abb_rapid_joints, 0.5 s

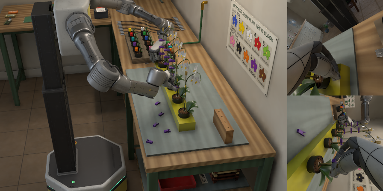R joints 22 84 -59 114 -24 8 29, 539 -310 150, 71 7 -70, -5 100 5, 0, tips 18 42 122, 18 66 124, 7 49 67, -12 47 60. L joints 51 48 -62 100 105 -78 -101, 527 148 64, 11 -17 -98, 87 50 1, 0, tips 19 -46 120, 20 -55 121, 7 -49 67, -11 -47 60. Torso joints 813. Base. Camera 133 -1901 1163, 12 83 -54, 99 -16 -2
T_ROB_R: MoveAbsJ [21.7,83.9,-59.4,114.3,-23.5,8.2,28.7], vmax, fine, tool0;
T_ROB_R: g_MoveTo 0.0;
T_ROB_R: Set_thumb [18.3,42.3,122.1];
T_ROB_R: Set_index [18.2,66.4,124.2];
T_ROB_R: Set_middle [7.3,49.1,67.4];
T_ROB_R: Set_ring [-11.6,46.9,60.0];
T_ROB_L: MoveAbsJ [51.4,47.8,-61.8,99.7,105.3,-78.0,-101.2], vmax, fine, tool0;
T_ROB_L: g_MoveTo 0.0;
T_ROB_L: Set_thumb [19.1,-45.9,120.4];
T_ROB_L: Set_index [20.3,-54.8,121.0];
T_ROB_L: Set_middle [7.3,-48.8,67.5];
T_ROB_L: Set_ring [-10.8,-47.1,60.0];
Set_torso [812.8];
Set_base [0.0,0.0,0.0];

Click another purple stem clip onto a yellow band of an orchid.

T_ROB_R: MoveAbsJ [21.7,84.0,-59.4,114.3,-23.5,8.2,28.8], vmax, fine, tool0;
T_ROB_R: g_MoveTo 5.6;
T_ROB_R: Set_thumb [17.0,36.7,121.3];
T_ROB_R: Set_index [18.0,72.3,123.4];
T_ROB_R: Set_middle [7.3,49.1,67.5];
T_ROB_R: Set_ring [-11.6,46.9,59.1];
T_ROB_L: MoveAbsJ [50.9,47.3,-62.2,98.7,104.9,-77.7,-102.1], vmax, fine, tool0;
T_ROB_L: Set_thumb [22.0,-72.8,107.4];
T_ROB_L: Set_index [25.1,-32.0,106.0];
T_ROB_L: Set_middle [7.3,-48.0,68.1];
T_ROB_L: Set_ring [-10.8,-47.2,60.0];
Set_torso [812.0];
